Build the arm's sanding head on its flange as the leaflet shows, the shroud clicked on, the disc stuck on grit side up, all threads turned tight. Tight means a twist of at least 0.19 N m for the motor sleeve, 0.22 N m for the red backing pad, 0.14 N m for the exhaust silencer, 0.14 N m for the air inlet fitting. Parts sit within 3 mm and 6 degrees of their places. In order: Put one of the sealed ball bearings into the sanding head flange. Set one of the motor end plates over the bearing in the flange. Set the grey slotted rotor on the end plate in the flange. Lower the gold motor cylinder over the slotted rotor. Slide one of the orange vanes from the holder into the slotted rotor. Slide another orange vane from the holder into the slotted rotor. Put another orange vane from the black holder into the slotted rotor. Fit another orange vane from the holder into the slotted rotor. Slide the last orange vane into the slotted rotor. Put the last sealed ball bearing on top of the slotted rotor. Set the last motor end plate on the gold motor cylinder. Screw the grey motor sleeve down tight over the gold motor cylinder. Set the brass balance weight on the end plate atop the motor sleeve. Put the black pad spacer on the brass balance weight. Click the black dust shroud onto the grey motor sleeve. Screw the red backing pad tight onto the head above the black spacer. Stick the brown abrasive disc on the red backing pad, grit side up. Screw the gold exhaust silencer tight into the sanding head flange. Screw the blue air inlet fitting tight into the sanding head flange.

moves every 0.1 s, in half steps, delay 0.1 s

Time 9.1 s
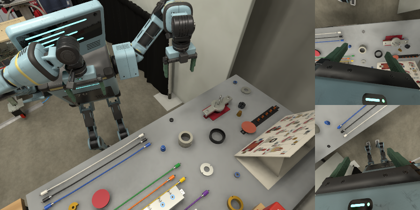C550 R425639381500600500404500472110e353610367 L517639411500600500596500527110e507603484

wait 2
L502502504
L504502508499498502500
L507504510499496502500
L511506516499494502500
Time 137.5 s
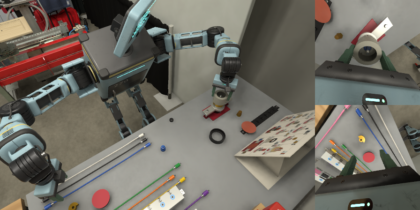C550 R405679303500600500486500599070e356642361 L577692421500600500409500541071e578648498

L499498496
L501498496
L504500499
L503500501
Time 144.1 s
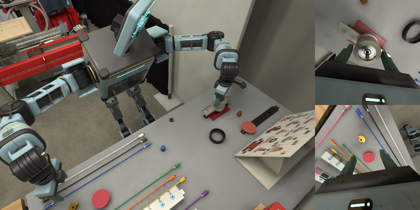C550 R405679303500600500486500599070e356642361 L577699420499600500451499413082e579654497

L501500502500392500500e502494499
L501500502500390500500
L500500500500390500500
L500500500501390502500e501498497
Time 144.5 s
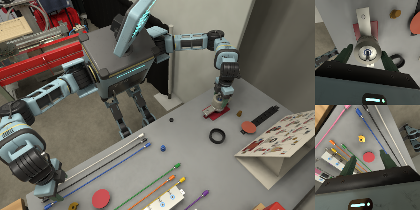C550 R405679303500600500486500599070e356642361 L577699421500600500522500403082e579653498

L500500500500392500500
L499500498500392500500e500494500
L500502500500392500500
L500500500500392500500
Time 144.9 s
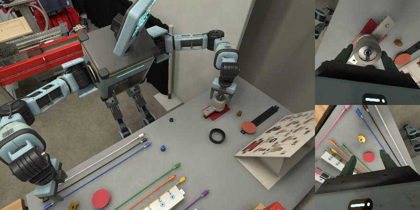C550 R405679303500600500486500599070e356642361 L577699421500600500592500461082e579653498

Re502500499 L500502500501392502500e500494500
L500498500500392500500
L500498500500392500500
L500500500500392500500e499494503
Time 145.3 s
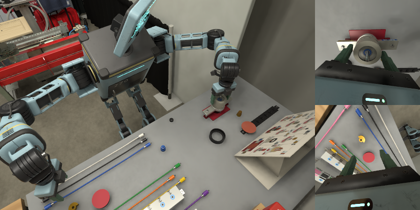C550 R405679303500600500486500599070e356642361 L577699420500600500591500542082e579652498

L500502500500390500500
L500500500500392500500
L500500500500392500500
L500500500500392500500e499494503
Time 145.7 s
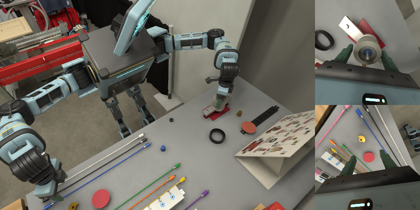C550 R405679303500600500486500599070e356642361 L577699420500600500529500596082e579651498

L500502500500390500500
L500500500498392501500
L500500500498390501500e499494504
L500500500500392500500
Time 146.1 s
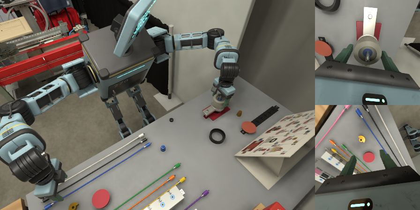C550 R405679303500600500486500599070e356642361 L577699420500600500449500586082e579651498

L500500500500400500500
L500500500500436500500
hold
L500500500
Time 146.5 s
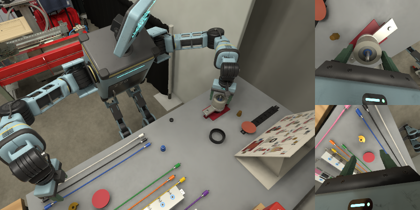C550 R405679303500600500486500599070e356642361 L577699420500600500406500534082e579650498

L500500500500500500460
L500500500500500500460
L500500500500500500460
L500500500500500500490
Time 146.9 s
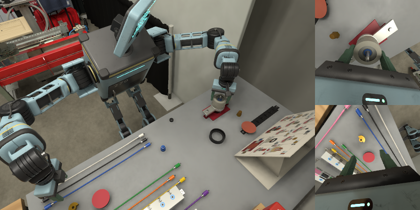C550 R405679303500600500486500599070e356642361 L577699420500600500406500533071e579650498

L500500500500508500490
L500500500500546500490e499496498
L500500500500588500500
L500500500500606500500
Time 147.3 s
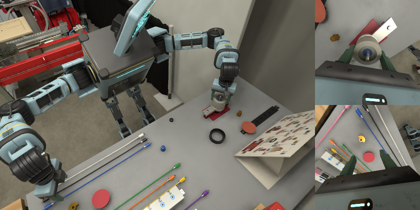C550 R405679303500600500486500599070e356642361 L577699420500600500408500540070e579650498

L500500500500610500500e500502500
L500500500500610500500
L500500500500608500500
L500500500499610498500e501504502
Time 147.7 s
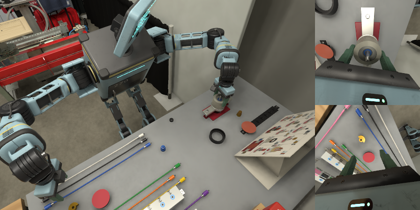C550 R405679303500600500486500599070e356642361 L577699420499600500475500597070e579651498

L500500500499610498500
L500500500500608500500e500502500
L500500500500610500500
L500500500500608500500
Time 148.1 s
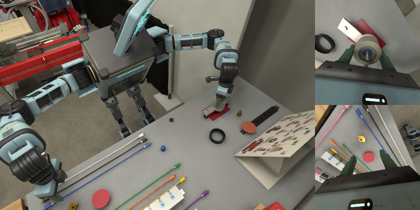C550 R405679303500600500486500599070e356642361 L577699420500600500546500589070e579652498

L500500500500608500500e499502498
L500500500500608500500
L500500500500608500500e500502500
L500500500500610500500
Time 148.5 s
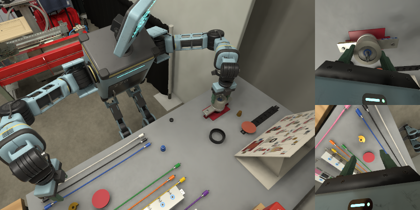C550 R405679303500600500486500599070e356642361 L577699420500600500599500516070e579653498

L500500500500610500500e502502499
L500500500500608500500
L500500500500610500500e502500499
L500500500500608500500
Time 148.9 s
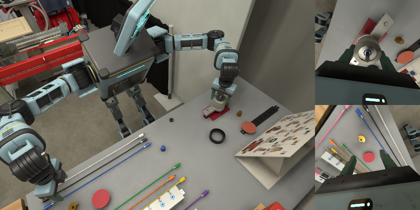C550 R405679303500600500486500599070e356642361 L577699420500600500577500437070e579653498

L500500500500608500500
L500500500500610500500e501502502
L500500500500610500500
L500500500500608500500
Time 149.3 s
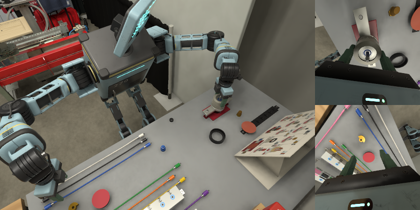C550 R405679303500600500486500599070e356642361 L577700420500600500504500400070e579654497

L500500500500610500500e501498502
L500500500500608500500
L500502500500610500500
L500500500500608500500e501502502
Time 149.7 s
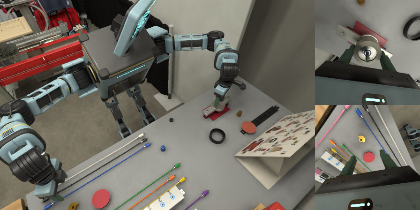C550 R405679303500600500486500599070e356642361 L577700420500600500429500430070e579654497

L500500500500602500500
L500500500500564500500
L500500500500522500500
hold
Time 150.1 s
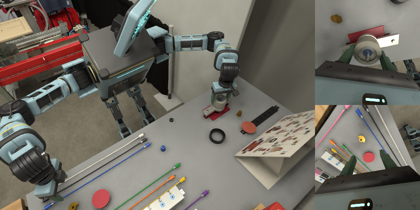C550 R405679303500600500486500599070e356642361 L577700420500600500401500488070e579655497

hold
L500500500500500500511
hold
hold
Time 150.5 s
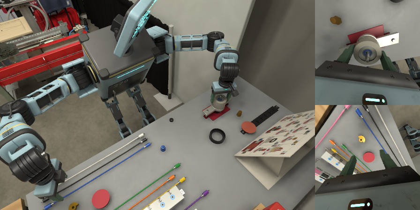C550 R405679303500600500486500599070e356642361 L577700420500600500400500492081e579655497

hold
L500500500500476500500
L500500500500436500500
L500502500500408500500e500494500
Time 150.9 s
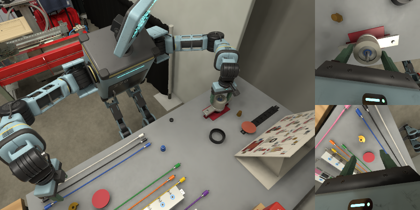C550 R405679303500600500486500599070e356642361 L577700420500600500403500478081e579655497

L500500500500400500500
L500498500500398500500
L500500500500398500500e500496500
L500500500500398500500
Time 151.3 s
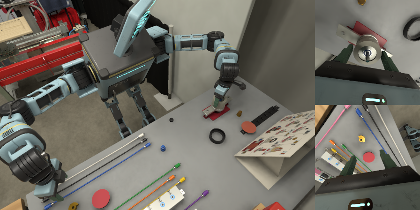C550 R405679303500600500486500599070e356642361 L577700420500600500445500416081e579655497

L500500500500398500500
L500502500500398500500e501496502
L500500500500398500500
L500500500500398500500
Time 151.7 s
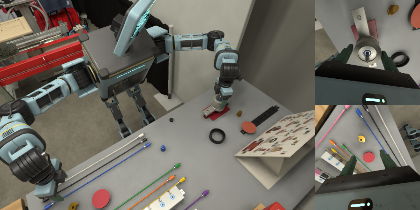C550 R405679303500600500486500599070e356642361 L577700420500600500520500402081e579654497

L500500500500398500500e501496502
L500500500500398500500
L500498500500398500500
L500500500500400500500e501496502
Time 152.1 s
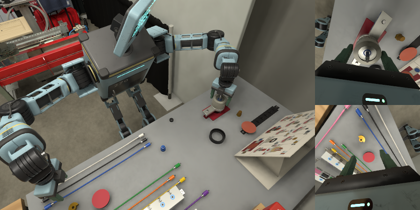C550 R405679303500600500486500599070e356641361 L577700420500600500584500445081e579653498

L500500500500398500500
L500500500500398500500
Re502500499 L500502500501398502500e500494500
L500500500498400501500
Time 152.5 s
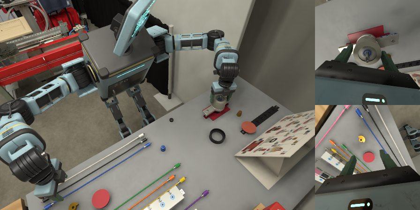C550 R405679303500600500486500599070e356641361 L577700420500600500598500520081e579653498

L500498500500400500500
L500498500500398500500
L500502500500398500500e498492501
L500502500500398500500
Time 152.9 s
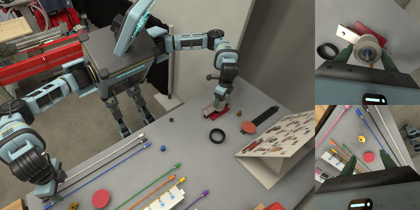C550 R405679303500600500486500599070e356641362 L577700420500600500564500577081e579652498

L500498500500398500500
L500500500500400500500
L500500500500400500500e499496504
L500500500498398501500
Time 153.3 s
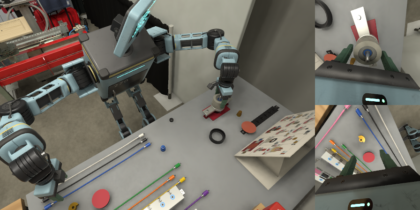C550 R405679303500600500486500599070e356641362 L577700420500600500481500598081e579652498

L500500500498398501500e499494504
L500500500500398500500
L500498500500400500500
L500500500500422500500
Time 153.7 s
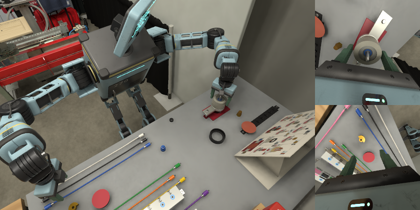C550 R405679303500600500486500599070e356641362 L577700420500600500417500556081e579650498

L500502500500464500500e499496498
Re499510498 L500500500500492500500
hold
L500500500500500500460
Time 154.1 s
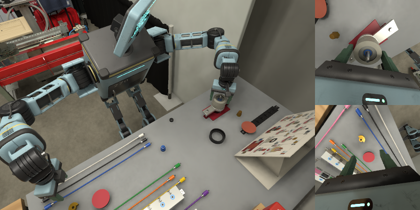C550 R405679303500600500486500599070e356642361 L577700421500600500406500533081e579650498

L500500500500500500460
L500500500500500500460
L500500500500500500490
L500500500500526500490
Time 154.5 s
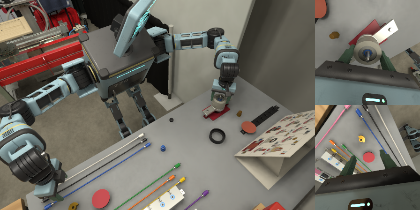C550 R405679303500600500486500599070e356642361 L577700420500600500406500533070e579650498

L500500500500570500490
L500500500500600500500e500502500
L500500500500608500500
L500500500500608500500e499498498
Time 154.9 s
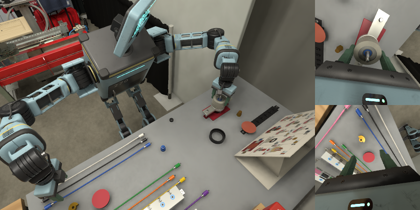C550 R405679303500600500486500599070e356642361 L577700420500600500438500578070e579651498

L500500500500608500500
L500500500500610500500
L500500500500608500500
L500500500500610500500e499498498
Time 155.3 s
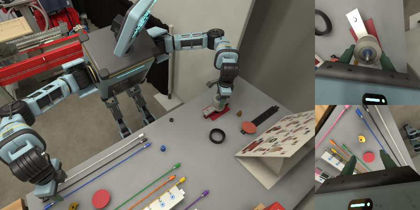C550 R405679303500600500486500599070e357643361 L577700420500600500516500599070e579651498

L500500500500608500500
L500500500500610500500
L500500500500610500500
L500500500500610500500e499502498
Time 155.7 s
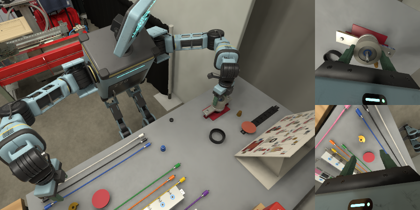C550 R405679303500600500486500599070e357642361 L577700420500600500584500554070e579652498

L500500500500608500500
L500500500500608500500
L500500500500608500500e503502501
L500500500500610500500
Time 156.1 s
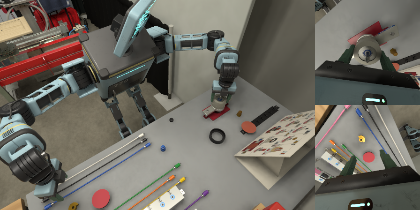C550 R405679303500600500486500599070e356642361 L577700420500600500597500474070e579653497

L500500500500610500500e503500501
L500500500500608500500
L500500500500610500500
L500500500500608500500e501500502
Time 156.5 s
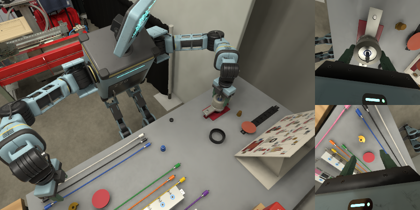C550 R405679303500600500486500599070e356643361 L577700420500600500545500411070e579654497

L500500500500610500500
L500500500500608500500
L500500500500610500500e501500502
L500500500500608500500
